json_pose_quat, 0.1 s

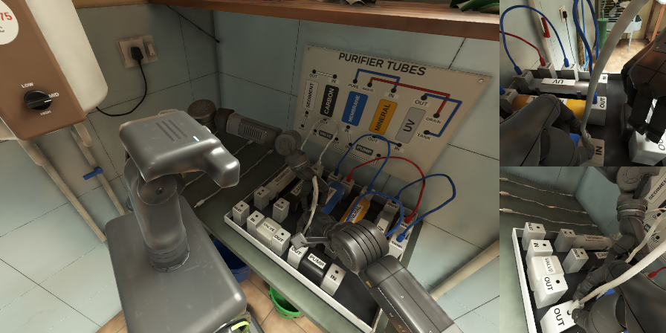R 336 -59 1025, -7 15 -99, 52 85 10, 5, tips 15 38 124, 24 60 125, 6 56 125, -10 43 56, -22 42 51. L 426 1 1020, -39 -30 -87, -67 74 5, 2, tips 15 -35 125, 16 -59 126, 7 -45 62, -10 -44 55, -22 -42 51. Base. Camera 28 -249 1569, 43 63 -65, 82 -57 0
{"right": {"position": [0.336, -0.059, 1.025], "rotation": [0.054, -0.269, -0.959, -0.065], "gripper": 0.005, "thumb": [0.015, 0.038, 0.124], "index": [0.024, 0.060, 0.125], "middle": [0.006, 0.056, 0.125], "ring": [-0.010, 0.043, 0.056], "little": [-0.022, 0.042, 0.051]}, "left": {"position": [0.426, 0.001, 1.020], "rotation": [0.247, 0.354, -0.900, 0.069], "gripper": 0.002, "thumb": [0.015, -0.035, 0.125], "index": [0.016, -0.059, 0.126], "middle": [0.007, -0.045, 0.062], "ring": [-0.010, -0.044, 0.055], "little": [-0.022, -0.042, 0.051]}, "base": [0.000, 0.000, 0.000]}

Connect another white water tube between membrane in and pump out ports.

{"right": {"position": [0.336, -0.059, 1.017], "rotation": [0.055, -0.269, -0.959, -0.064], "gripper": 0.000, "thumb": [0.018, 0.054, 0.118], "index": [0.022, 0.048, 0.121], "middle": [0.006, 0.052, 0.123], "ring": [-0.011, 0.044, 0.055], "little": [-0.021, 0.041, 0.051]}, "left": {"position": [0.426, 0.001, 1.013], "rotation": [0.246, 0.354, -0.900, 0.068], "gripper": 0.000, "thumb": [0.017, -0.051, 0.119], "index": [0.018, -0.044, 0.121]}}
